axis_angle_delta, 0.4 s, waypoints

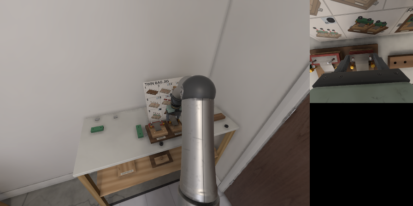R 596 -200 65, 14 0 -99, -1 -100 0, 73. Base. Camera 16 123 677, 77 -25 -59, -31 -95 0

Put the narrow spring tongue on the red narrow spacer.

position: 0.0 0.0 -1.0; gripper: 6.2
base: 0.1 0.0 0.0
